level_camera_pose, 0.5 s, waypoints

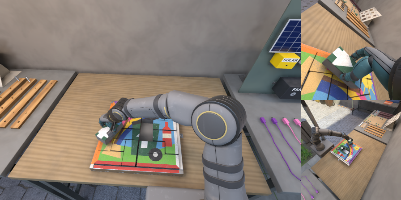R -189 573 378, 0 100 0, -85 0 52, 52, tips 13 7 105, 17 72 105, 3 72 105. Base. Camera 669, 0 71 70, 100 0 0
R453643344500600500415500552052t500500500i500500500m500500500 B500500500

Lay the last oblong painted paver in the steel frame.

R483642350500600500401500517037t502532493i500478496m500488498
